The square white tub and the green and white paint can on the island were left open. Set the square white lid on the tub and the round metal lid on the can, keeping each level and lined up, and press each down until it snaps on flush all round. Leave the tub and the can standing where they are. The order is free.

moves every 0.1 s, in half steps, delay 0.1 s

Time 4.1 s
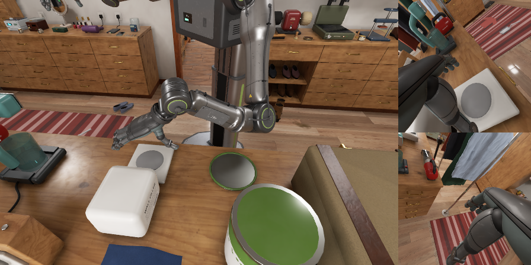C540 R344535524500600500421500438114t518487647i525624648m505625649r485625645l467623622e372533608 L459617372498600500599502488114t518538630i525351630m505350631r485350626l464354603e554603393

L503502499
L503522499
L502546497
L502570497502500501500
L501582498
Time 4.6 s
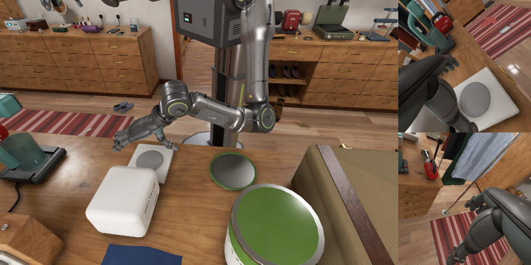C540 R344535524500600500421500438114t518487647i525624648m505625649r485625645l467623622e372533608 L459620371499600500599501488114t518538630i525351630m505350631r485350626l464354603e554604394

L503580499
L502568501
L503550499
L503534499
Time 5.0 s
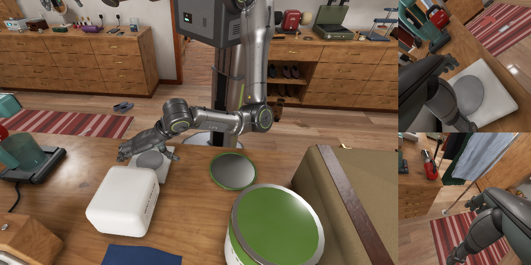C540 R344535524500600500421500438114t518487647i525624648m505625649r485625645l467623622e372533608 L459634371498600501599502488114t518538630i525351630m505350631r485350626l464354603e555609402

L503518499
L502508501
hold
hold
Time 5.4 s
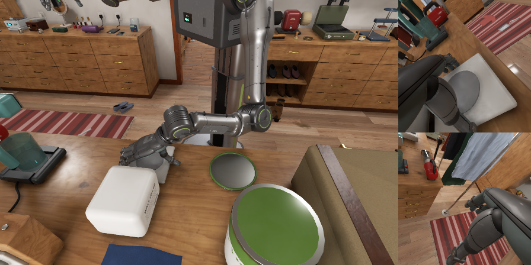C540 R344535524500600500421500438114t518487647i525624648m505625649r485625645l467623622e372533608 L459637371498600501599502488114t518538630i525351630m505350631r485350626l464354603e555610403

hold
L503494499t501498503i500501501m500502502r500500501l501502503
L503488499t500494507i500505505m500506505r500504504l502505506
Lt500490507i500508507m500509507r500507507l502508508
Lt500488508i500510508m500510508r500510508l501509509
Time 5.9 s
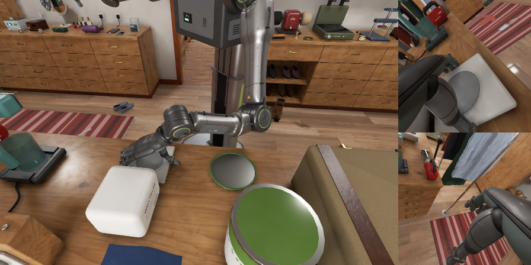C540 R344535524500600500421500438114t518487647i525624648m505625649r485625645l467623622e372533608 L459637371498600501599502488114t518535634i525354633m505354635r485352629l466358607e555610403

Li500511508m500510508r500510508l500509507
Lt501500502i500500499m500512508r500511508l500506505
Lt500503497i500502500m500502499r500501500l500501501
R503498499 Lt500500498i500502500m500501497r500502500
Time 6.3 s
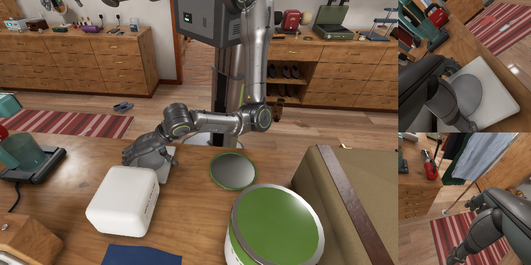C540 R344535524500600500421500438114t518487647i525624648m505625649r485625645l467623622e372533608 L459635371497600500599503488114t518530638i525361639m505360642r485362638l466369617e555610402

Lt500498500i500507504m500504500r500502501
L504500501t499496502i500507504m500506503r500501500l500503502
L503492502t499495502i500508504m500506503r500502501l500504503
L505482503t499492503i500508504m500506503l500504502
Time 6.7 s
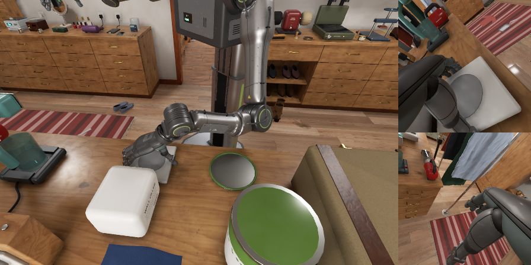C540 R344535524500600500421500438114t518487647i525624648m505625649r485625645l467623622e372533608 L459635371498600500599503488114t519528638i525362640m505362641r485362637l466370618e555609402

L503458507t499493503i500509505m500507503
L502432511i500511505r500504501
L503404517t498493503
L505386518
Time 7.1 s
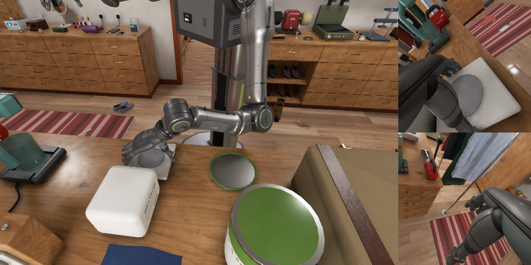C540 R344535524500600500421500438114t518487647i525624648m505625649r485625645l467623622e372533608 L459629372498600500599502488114t520526639i525362641m504362642r485363637l467373619e555607399

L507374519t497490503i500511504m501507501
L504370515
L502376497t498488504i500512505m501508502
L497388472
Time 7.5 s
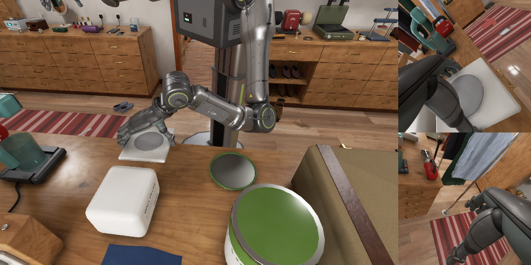C540 R344535524500600500421500438114t518487647i525624648m505625649r485625645l467623622e372533608 L460609375498600500599502488114t519525640i525362641m505362642r485362637l467373619e553599388

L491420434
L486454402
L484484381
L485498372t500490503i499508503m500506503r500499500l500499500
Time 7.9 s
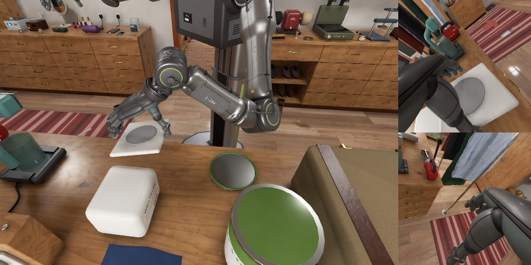C540 R344535524500600500421500438114t518487647i525624648m505625649r485625645l467623622e372533608 L458597367498600500599502488114t518518642i525371645m505368644r485365638l467373619e551590379

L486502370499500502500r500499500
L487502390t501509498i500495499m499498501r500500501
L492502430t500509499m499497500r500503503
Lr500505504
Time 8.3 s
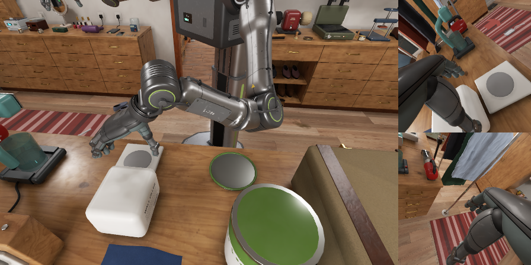C540 R344535524500600500421500438114t518487647i525624648m505625649r485625645l467623622e372533608 L455597344498600501599502488114t518516644i525373646m505371646r485365639l466372619e547581371

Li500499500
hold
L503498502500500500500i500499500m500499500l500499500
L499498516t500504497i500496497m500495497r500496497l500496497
